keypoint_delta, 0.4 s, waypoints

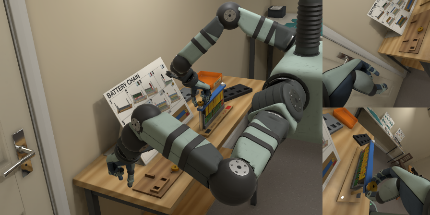R 108 684 1444, -1 100 0, 86 0 51, 26, tips 14 20 105, 20 58 105, 5 59 105, -8 37 47. L -140 630 880, 0 100 0, 64 -1 -77, 16, tips 13 -19 105, 13 -60 105, 5 -36 62, -9 -34 55. Base. Camera 1623, -3 43 90, 100 7 0

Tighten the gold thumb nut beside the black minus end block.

R501500498532500471466498533t499496500i500505500m500504500r500498507 L501500500502499496496499503t500500500i500501500m500500500r500500499 B500500500
